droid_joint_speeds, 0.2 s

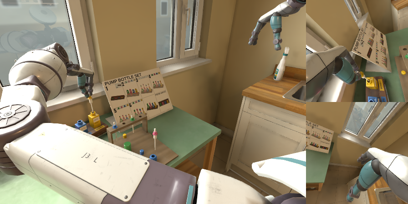R joints 128 53 -54 104 -105 105 -136, 706 -281 1320, 0 0 -100, 100 0 0, 119, tips 21 -14 152, 30 130 154, 6 130 155. L joints 129 57 -89 58 112 -64 -35, 903 529 1091, 5 -3 -100, -84 54 -6, 0, tips 22 -42 153, 25 -64 155, 9 -56 78. Torso joints 395. Base. Camera 36 400 1455, 86 -21 -46, -24 -97 -2

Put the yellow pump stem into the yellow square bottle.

[0.00, 0.00, 0.00, -0.01, 0.00, 0.00, -0.01, 0.00, 0.000, 0.000, 0.000, 0.000, 0.000, 0.000, 0.000, 0.000, 0.000, -0.15, 0.03, -0.02, 0.05, 0.03, 0.17, -0.05, 1.00, 0.000, 0.000, 0.000, 0.000, 0.000, 0.000, 0.000, 0.000, 0.000, -0.002, 0.000, 0.000, 0.00]
